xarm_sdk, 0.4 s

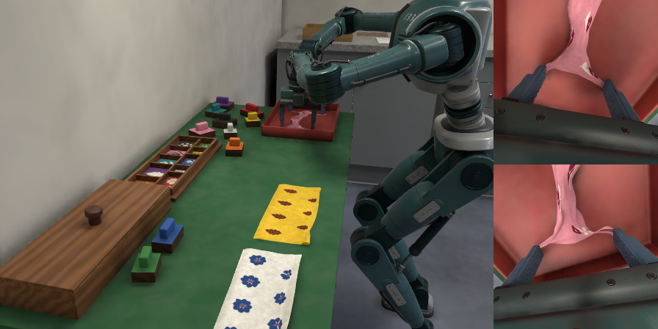R 410 -112 19, 0 3 -100, 99 -12 0, 105. L 414 79 19, 1 -2 -100, -99 -10 0, 85. Base. Camera 217 1477 490, 23 -89 -40, -97 -25 0
right.set_servo_cartesian([410.1, -111.6, 18.8, -179.8, -1.5, 83.1])
right.set_gripper_position(811)
left.set_servo_cartesian([413.6, 79.1, 19.2, -179.8, -1.0, -84.1])
left.set_gripper_position(655)
base.move(0.0, 0.0, 0.0)

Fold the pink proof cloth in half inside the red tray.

right.set_servo_cartesian([408.5, -116.9, -4.2, -179.7, -0.4, 84.2])
right.set_gripper_position(821)
left.set_servo_cartesian([412.4, 93.4, -2.8, -180.5, -0.1, -87.1])
left.set_gripper_position(680)
base.move(0.0, 0.1, 0.0)
